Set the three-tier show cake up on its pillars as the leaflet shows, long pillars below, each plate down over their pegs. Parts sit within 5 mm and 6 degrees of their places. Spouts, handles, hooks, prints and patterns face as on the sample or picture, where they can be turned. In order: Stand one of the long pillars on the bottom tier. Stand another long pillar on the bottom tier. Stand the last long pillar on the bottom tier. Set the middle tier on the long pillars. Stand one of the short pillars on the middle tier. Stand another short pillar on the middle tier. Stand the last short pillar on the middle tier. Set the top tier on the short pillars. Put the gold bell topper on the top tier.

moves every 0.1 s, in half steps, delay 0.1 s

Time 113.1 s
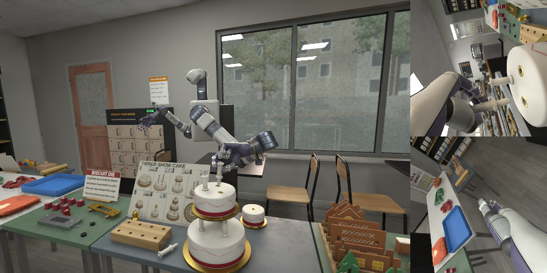C509 R368541693438528427445551566030t555604574i527643597m504653602r483645598l460623585e467570739 L517565437446544428584519449012t515467624i523441625m506439625r490457556l478458551e551578529

hold
L500500500
hold
hold
L500500500500500498500
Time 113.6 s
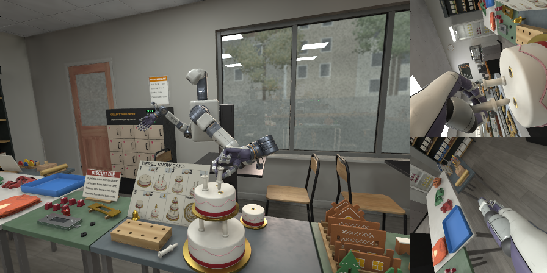C509 R368541693438528427445551566030t555604574i527643597m504653602r483645598l460623585e467570739 L517567437446544428584519448012t515467624i523441625m506439625r490457556l478458551e551578529

L500502500499500494500
L498502500497500492500
L498502500497500492500
L500504500497500492500
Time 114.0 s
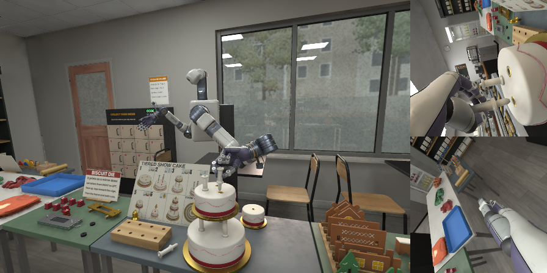C509 R368541693438528427445551566030t555604574i527643597m504653602r483645598l460623585e467570739 L516567437448546428584514448012t515467624i523441625m506439625r490457556l478458551e552577529

L500508498497500492500
L500512498
L500514500
hold
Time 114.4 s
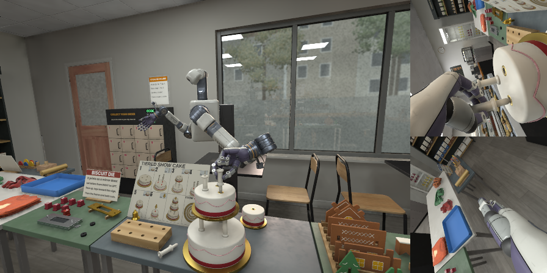C509 R368541693438528427445551566030t555604574i527643597m504653602r483645598l460623585e467570739 L517570436450547427585510448012t515467624i523441625m506439625r490457556l478458551e552577530

hold
L500500500
hold
L500502500
L500510500
L500518500
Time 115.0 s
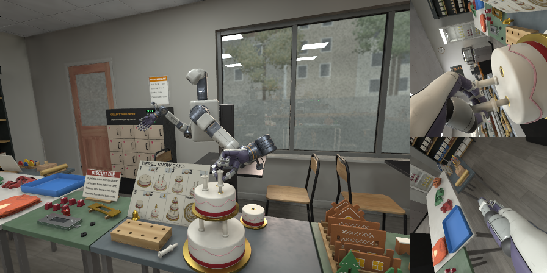C509 R368541693438528427445551566030t555604574i527643597m504653602r483645598l460623585e467570739 L516571436450547427585510448012t514467624i523441625m506439625r490457556l478458551e552578530

L500524500
L500528500t504488497i499509497
L500526498
L501524496
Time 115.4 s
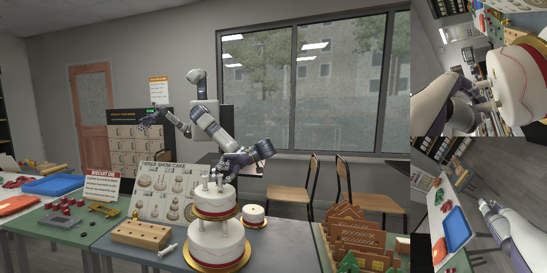C509 R368541693438528427445551566030t555604574i527643597m504653602r483645598l460623585e467570739 L516575437450546427585510448012t514468624i524442625m506439625r490457556l478458551e550579531

L500520498
L500518498
L500512498
hold
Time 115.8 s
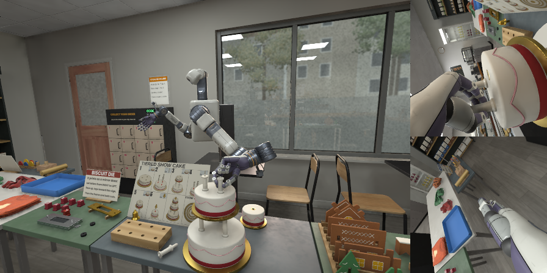C509 R368541693438528427445551566030t555604574i527643597m504653602r483645598l460623585e467570739 L517577437450546427585510448012t514468624i524442625m506439625r490457556l478458551e550580531

L500502498t505487496
L500496498
hold
L500498500
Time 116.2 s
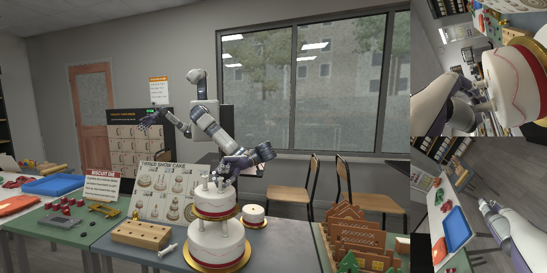C509 R368541693438528427445551566030t555604574i527643597m504653602r483645598l460623585e467570739 L517577436450547427585510448012t515468624i524442625m506439625r490457556l478458551e550580531

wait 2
Lt503490497i498507497m500503498
Lt501497499i499502499m500501499
Lt500501500i500499500m500499500
Lt500503500i500497500m500497500
Lt500505500i500495500m500495500
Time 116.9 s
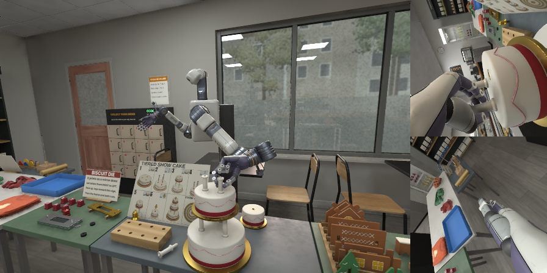C509 R368541693438528427445551566030t555604574i527643597m504653602r483645598l460623585e467570739 L517576436450547427585510448015t515469624i524440625m507438625r490457556l478458551e550580531

Lt500508500i500490500m500493500r500501502l500501504
Lt500504500i500493500r500502506l500501503
Lr500500505l501502505
Lr500500503l501501502
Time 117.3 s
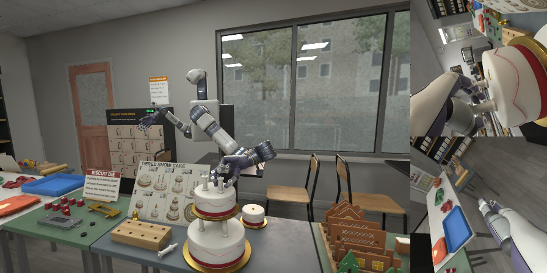C509 R368541693438528427445551566030t555604574i527643597m504653602r483645598l460623585e467570739 L517576436450547427585510448029t515476624i524431625m507431625r490459560l478459554e550580531

Lr500500502l500500502
Lr500500502l500500502
Lr500500502
Lr500500502l501500502
R500496500 L502498502
R500480500 L510490516r500500501l500500501
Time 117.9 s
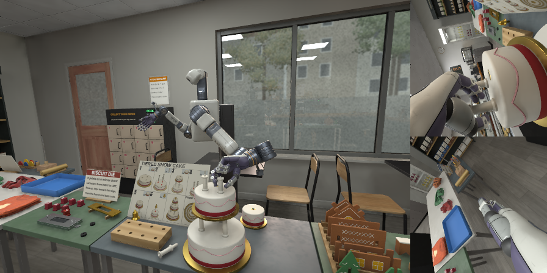C509 R368541693438528427445551566030t555604574i527643597m504653602r483645598l460623585e466570739 L517576436450547427585510448029t515475624i524431625m507431625r490459564l478460558e550580531

R500460500 L518480531r500501501l500500501
R500434502 L513470550
R500412502 L497466564r500501501
R500404502 L460472567l501501501
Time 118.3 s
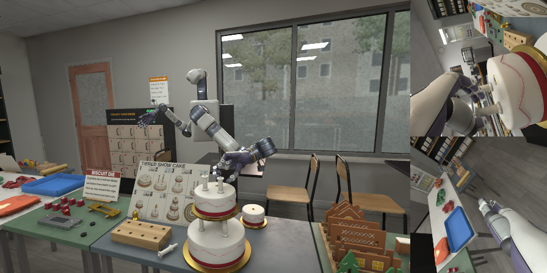C509 R368530693438528427445551566030t555604574i527643597m504653602r483645598l460623585e459563740 L519571444450547427585510448029t515475624i524431625m507431625r490460566l478460559e553580538

R498408500 L422480561500500500500
R496428497 L405484557
R498452498 L402486558
R500478500 L406484559
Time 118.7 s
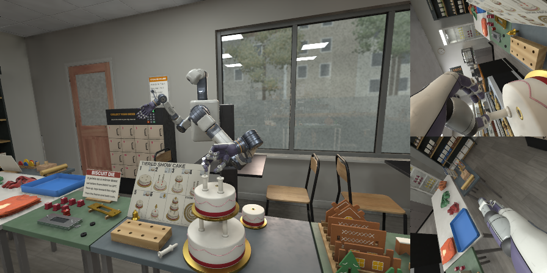C509 R367513693438528427445551566030t555604574i527643597m504653602r483645598l460623585e449553740 L503567458451547427585509449029t515475624i524431625m507431625r490460566l479461560e549587547

L406482559
L406484559
R500500500 L405484557
L407484555
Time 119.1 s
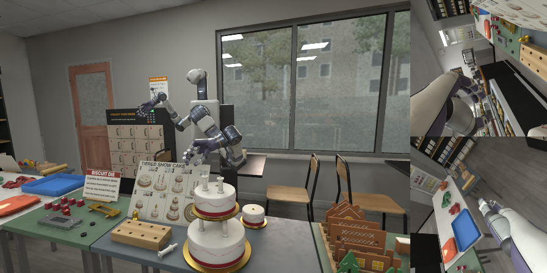C509 R367511693438528427445551566030t555604574i527643597m504653602r483645598l460623585e449553740 L483564471451547427585509448029t515475624i524431625m507431625r490460566l479461560e544591551

L415486552
L435490541
L458492526
L480496513
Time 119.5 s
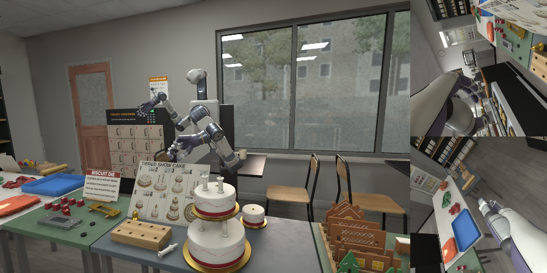C509 R367511693438528427445551566030t555604574i527643597m504653602r483645598l460623585e449553740 L467561480451547427585509448029t515475624i524431625m507431625r490460566l479461560e541593551

hold
L500500500
L500500500
Rt501500500
Rt511492504i499496505m500498502r500499501
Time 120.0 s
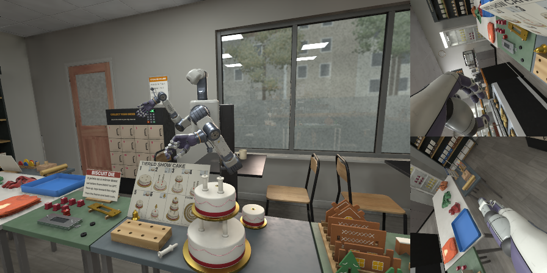C509 R367511693438528427445551566030t555604574i527643597m504653602r483645598l460623585e449553740 L465561482450547427585510448029t515475624i524431625m507431625r490460566l479461560e541593551

Rt523467521i499488512m501488511r501475518l500492507
Rt513438538i498473522m501471519r503430520l505460520
Rt479415545i498473519m502464519r506404485l515426502
Rt441416529m501468511r506427451l517429468
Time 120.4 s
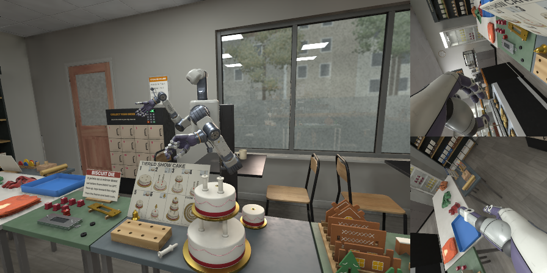C509 R367511693438528427445551566063t571544613i525619618m506625621r487571615l473579603e449553740 L465561482450547427585510448029t515475624i524431625m507431625r490460566l479461560e541593551

Rt450445511i499487506m501481504r503469452l505459460
Rt468472498l506491472
Rt488490497r501500493l504501491
Rt494496499i500498501l502501496
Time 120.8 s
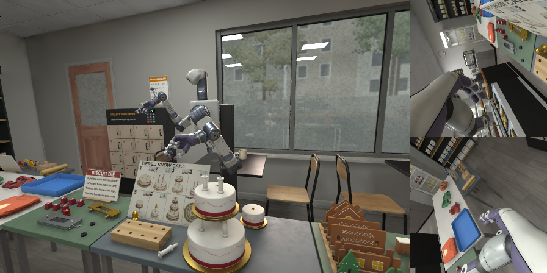C509 R367511693438528427445551566096t518489623i524607624m507607625r490540567l478538561e449553740 L465561482450547427585510448029t515475624i524431625m507431625r490460566l479461560e541593551

Rr500500499
Rt499500500
hold
B500500503
B500500508
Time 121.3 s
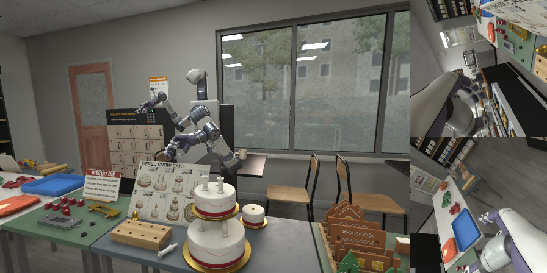C509 R367511693438528427445551566096t515488623i524606624m507606625r490540566l479539560e449553740 L466561482450547427585510448029t515475624i524431625m507431625r490460566l479461560e541593551

B500500514
B500500519
B500500525
B500500531
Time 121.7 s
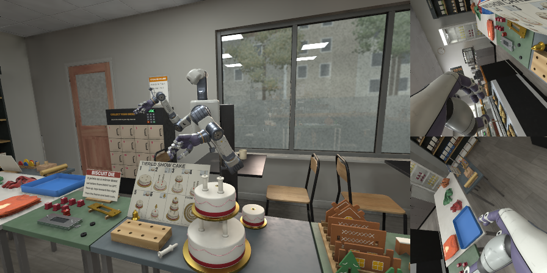C509 R364511686441528424442551563096t515488623i524606624m507606625r490540566l479539560e442553736 L472561480454547425587510452029t515475624i524431625m507431625r490460566l479461560e545593552

B500500536
B500500541
B500500546
B500500551
